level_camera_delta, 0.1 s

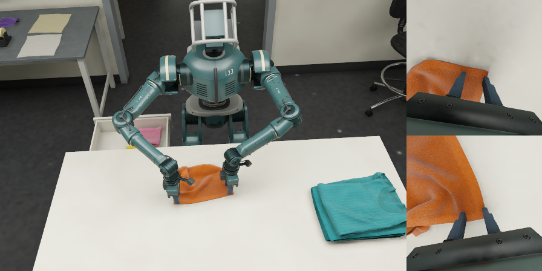R -173 1460 1058, 8 100 1, -3 1 -100, 37. L 56 1460 1103, -8 100 -1, 19 0 -98, 38. Base. Camera 2281, -3 71 70, 100 4 0

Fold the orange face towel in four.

R500503500 L500501500 B500500500
